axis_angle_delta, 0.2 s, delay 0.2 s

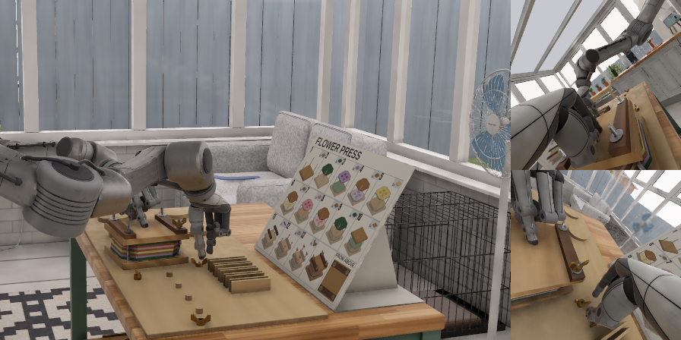R 744 -89 47, 0 0 -100, 68 73 0, 10, tips 16 32 134, 16 69 135, 7 47 80, -11 44 72. L 636 25 82, 24 -53 -81, -32 75 -58, 0, tips 23 -48 87, 18 -55 135, 6 -47 81, -10 -43 72. Base. Camera 274 -1629 526, 34 92 -19, 94 -34 3

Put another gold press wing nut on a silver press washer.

right position: 0.0 0.0 -1.9; rotation: 0.65 0.63 0.42 0.1; thumb: 0.0 0.0 0.0; index: 0.1 -0.1 -0.1; middle: 0.0 0.0 0.0; ring: 0.0 0.0 0.0
left position: 0.0 0.0 -0.9; rotation: 0.71 0.70 0.04 0.7; thumb: 0.0 0.0 0.0; index: 0.0 0.2 -0.1; middle: 0.0 0.0 0.1; ring: -0.1 0.0 0.0
base: 0.0 0.0 0.0
